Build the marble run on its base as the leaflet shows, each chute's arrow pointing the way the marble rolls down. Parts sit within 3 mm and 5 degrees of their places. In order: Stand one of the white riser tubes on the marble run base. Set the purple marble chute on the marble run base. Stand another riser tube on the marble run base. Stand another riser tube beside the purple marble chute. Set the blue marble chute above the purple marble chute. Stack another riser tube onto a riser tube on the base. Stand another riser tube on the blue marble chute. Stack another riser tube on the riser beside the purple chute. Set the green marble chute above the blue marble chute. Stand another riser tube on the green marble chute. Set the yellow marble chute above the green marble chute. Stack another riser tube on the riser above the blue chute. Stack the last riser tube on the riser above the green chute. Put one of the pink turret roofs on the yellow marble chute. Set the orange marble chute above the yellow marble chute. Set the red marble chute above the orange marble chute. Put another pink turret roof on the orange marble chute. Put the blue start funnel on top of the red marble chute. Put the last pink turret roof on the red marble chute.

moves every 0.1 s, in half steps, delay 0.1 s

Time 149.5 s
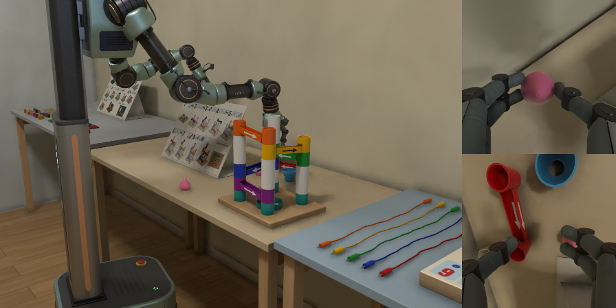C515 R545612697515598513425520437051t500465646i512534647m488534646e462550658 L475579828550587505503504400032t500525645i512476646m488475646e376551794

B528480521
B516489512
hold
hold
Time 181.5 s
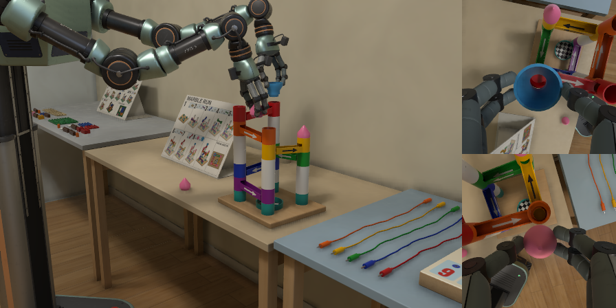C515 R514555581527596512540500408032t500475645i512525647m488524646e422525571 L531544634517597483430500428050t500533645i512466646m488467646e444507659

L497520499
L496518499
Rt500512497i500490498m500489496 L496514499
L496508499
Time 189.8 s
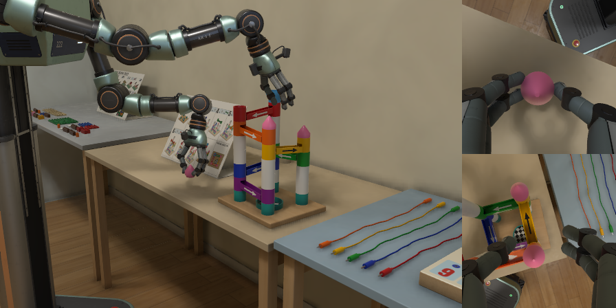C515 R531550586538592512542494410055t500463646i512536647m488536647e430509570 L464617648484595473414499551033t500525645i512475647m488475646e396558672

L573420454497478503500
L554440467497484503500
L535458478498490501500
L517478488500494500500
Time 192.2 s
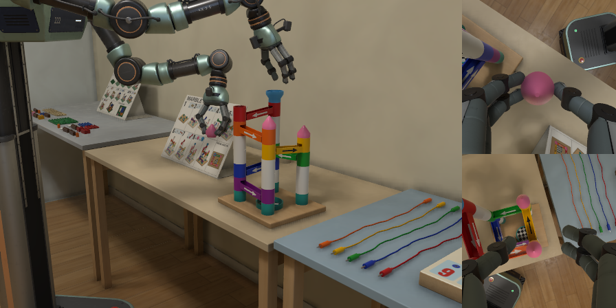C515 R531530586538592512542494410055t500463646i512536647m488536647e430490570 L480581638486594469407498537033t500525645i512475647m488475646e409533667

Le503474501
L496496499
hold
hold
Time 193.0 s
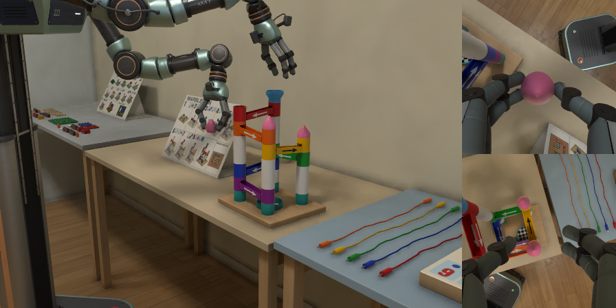C515 R531529586538592512542494410055t500463646i512536647m488536647e430488570 L480575638486594469407498537033t500525645i512475647m488475646e409530666

L540416469502478499500
L557404457502470499500
L566404452504466499500
L566408452503466497500
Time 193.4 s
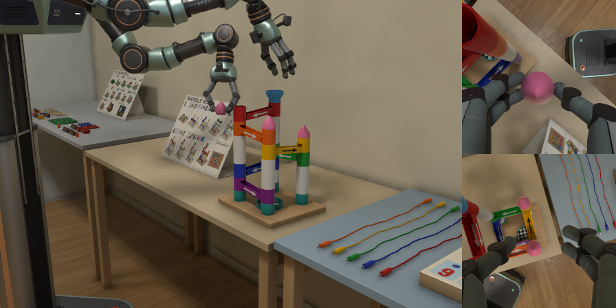C515 R531529586538592512542494410055t500463646i512536647m488536647e430488570 L491558630493595469402499518032t500525645i512475647m488475646e419522660

L559414456503468497500
L543432466503474497500
L528454478502484499500
L513478489500492500500
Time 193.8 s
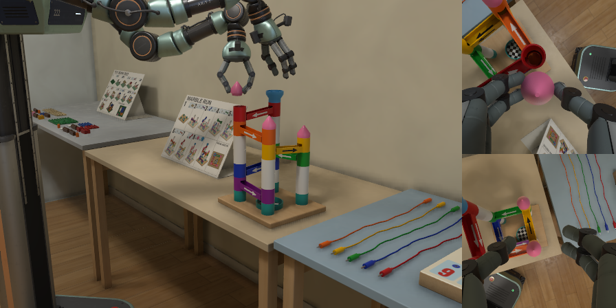C515 R531529586538592512542494410055t500463646i512536647m488536647e430488570 L502544623500596470400499500032t500525645i512475647m488475646e427513655

hold
L498498501
hold
L497498497i500510497m500510497
L496508482501500497500
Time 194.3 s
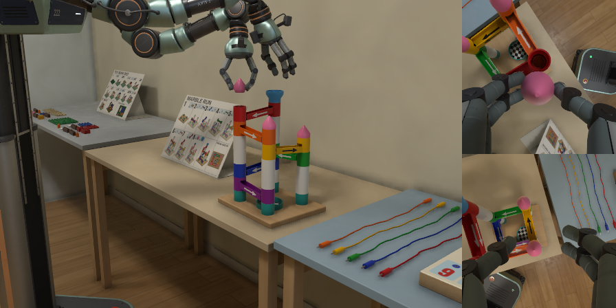C515 R531529586538592512542494410055t500463646i512536647m488536647e430488570 L503543622500595470400500498032t500525645i512476647m488475646e428512654

L496518465
L495530455
L498534458
L497534473
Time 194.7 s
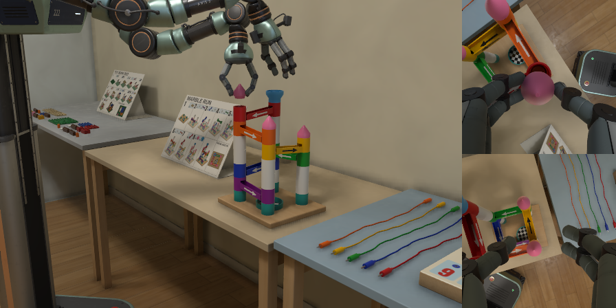C515 R531529586538592512542494410055t500463646i512536647m488536647e430488570 L503549615501596471400500498032t500525645i512476646m488475646e426512650

L497526491
L496522501
L497516503
L496510501
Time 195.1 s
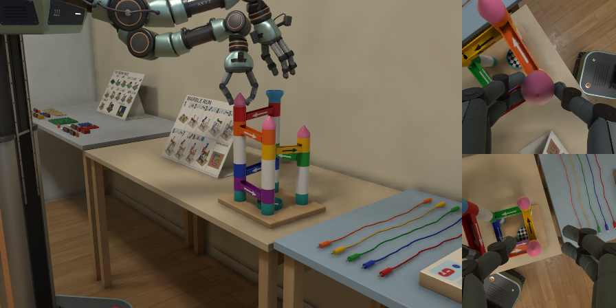C515 R531529586538592512542494410055t500463646i512536647m488536647e430488570 L503554614501596471400500498032t500525645i512476646m488475646e425512650

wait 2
L498498501
Lt500491498i500507498m500507498
L498496501t500497499i500502499m500502499
Lt500501500i500499500m500499500
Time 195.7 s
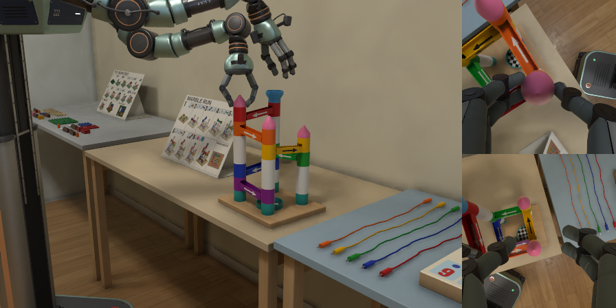C515 R531529586538592512542494410055t500463646i512536647m488536647e430488570 L503555613501596471400501498033t500525645i512476646m488475646e425512650

L498494501t500502500i500498500m500498500
L498492501t500503500i500497500m500497500
L496482501t500504500i500496500m500496500
L496468499t500512500i500488500m500488500
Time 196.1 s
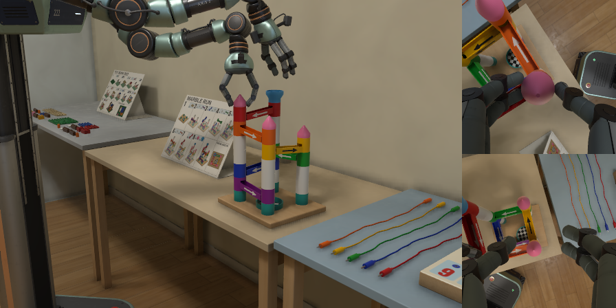C515 R531529586538592512542494410055t500463646i512536647m488536647e430488570 L503554613501596471400501498038t500528645i512473646m488473646e426512650

L496448501t500519500i500481500m500481500
L496436506499496498500t500520500i500480500m500480500
L491448516499490496500m500486500
L484476529496480493500
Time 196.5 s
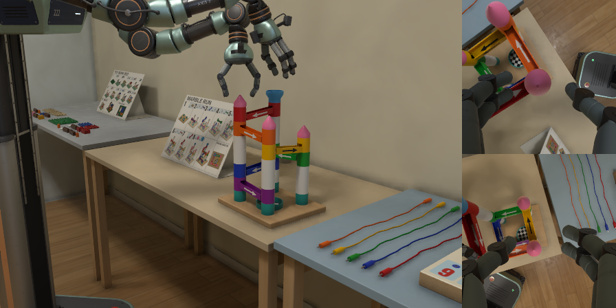C515 R531529586538592512542494410055t500463646i512536647m488536647e430488570 L503543614503595470400502496076t500547646i512454647m488454647e426512649

L479508550492468490500i500497500
L475528570487454486500
L471544586485444482500
L464554597482436479500
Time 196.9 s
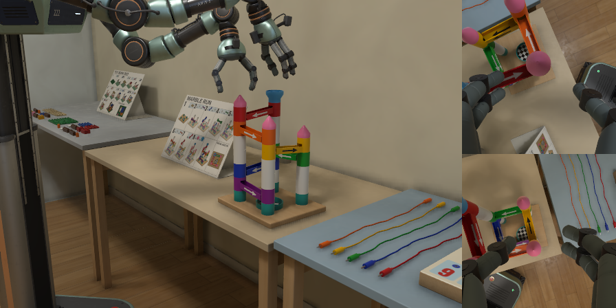C515 R531529585538592512542494410055t500463646i512536647m488536647e430488570 L499546625519592467405509470084t500551645i512450647m488450646e412526657

L461556602481432477500
L461558607481428475500
L463554602481430475500
L463558602481428477500
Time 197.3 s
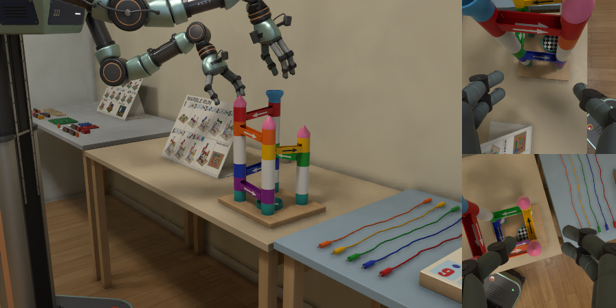C515 R531529586538592512542494410055t500463646i512536647m488536647e430488570 L493557647549582472433516428084t500551645i512450647m488450646e386539673

L464558599481430477500
L469550587484436478500
L475538568488452483500
L483524544492468488500
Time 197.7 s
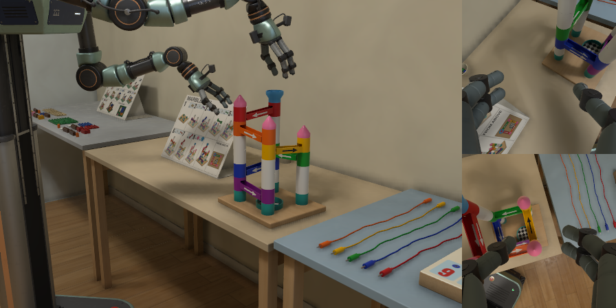C515 R531529586538592512542494410055t500463646i512536647m488536647e430488570 L486569667570571491475512404084t500551645i512450647m488450646e366541684

L493512522496482493500
L496504506
hold
L497498499
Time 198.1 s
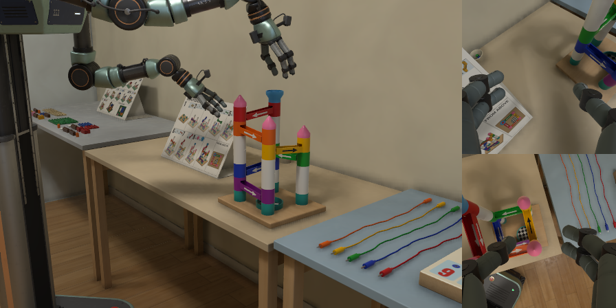C515 R531529586538592512542494410055t500463646i512536647m488536647e430487570 L485571671574568497487510401084t500551645i512450647m488450646e363540685

hold
hold
hold
hold
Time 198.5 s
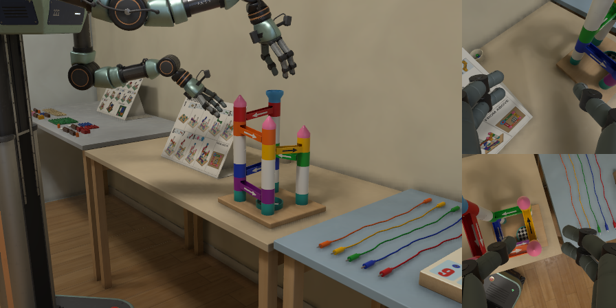C515 R531529586538592512542494410055t500463646i512536647m488536647e430488570 L485571671574568497487510401084t500551645i512450647m488450646e363540685

hold
hold
hold
hold
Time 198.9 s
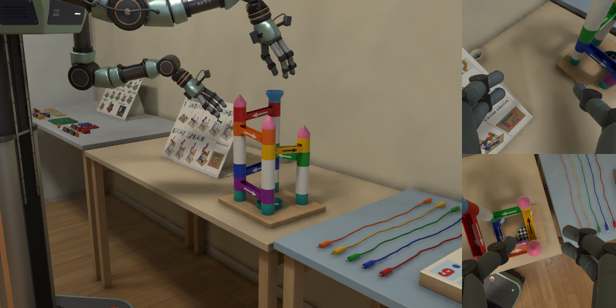C515 R531529586538592512542494410055t500463646i512536647m488536647e430488570 L485571671574568497487510401084t500551645i512450647m488450646e363540685

done
